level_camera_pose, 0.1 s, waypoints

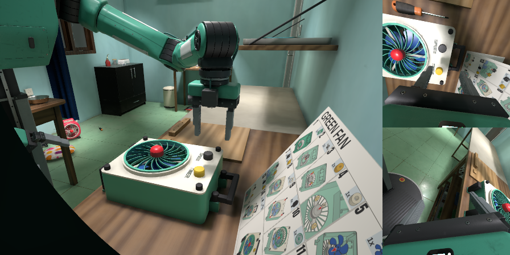R -398 290 523, 36 57 74, 79 -61 9, 110. L 50 205 480, -1 100 2, 94 1 -34, 65. Base. Camera 1153, 0 37 93, 100 1 0
R400572381536557574579439509110 L513551370499600502594501466065 B500500500

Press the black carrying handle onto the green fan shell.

L505545373500600501594500466105
